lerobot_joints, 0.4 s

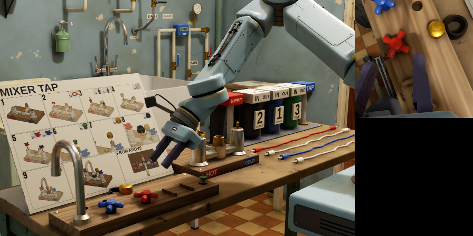R joints 17 56 60 125 -146 16 -103, 464 315 89, 19 68 -71, 96 -26 0, 46. Torso joints 536. Base. Camera -324 1041 399, 69 -69 -20, -71 -71 0
{"j1.pos": 16.5, "j2.pos": 56.1, "j3.pos": 59.7, "j4.pos": 125.1, "j5.pos": -145.8, "j6.pos": 16.0, "j7.pos": -103.2, "grip.pos": 64, "t1.pos": 536.3, "forward.pos": 0.0, "left.pos": 0.0, "turn_left.pos": 0.0}

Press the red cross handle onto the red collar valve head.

{"j1.pos": 8.7, "j2.pos": 60.5, "j3.pos": 55.7, "j4.pos": 118.9, "j5.pos": -144.6, "j6.pos": 10.2, "j7.pos": -107.8, "grip.pos": 64, "t1.pos": 535.8, "forward.pos": 0.0, "left.pos": -0.1, "turn_left.pos": 0.0}
